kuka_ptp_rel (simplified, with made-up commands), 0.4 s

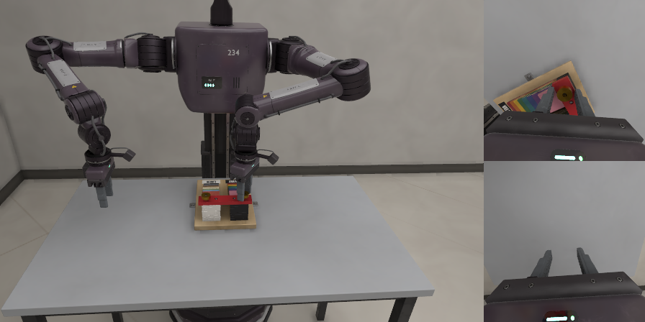R joints 107 82 -126 122 -73 -8 -142, 347 -353 972, 0 0 -100, 100 -1 0, 49. L joints 90 24 -112 122 -71 -11 64, 315 61 953, 0 0 -100, 85 -53 0, 40. Torso joints 836. Base. Camera 1225 -48 1553, -88 9 -47, 9 100 3

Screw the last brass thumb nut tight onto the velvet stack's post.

R: PTP_REL {A1 0.10, A2 0.01, A3 0.04, A4 0.06, A5 -0.14, A6 0.06, A7 0.06}
L: PTP_REL {A1 -0.04, A2 0.22, A3 0.14, A4 0.13, A5 -0.06, A6 -0.03, A7 50.49}
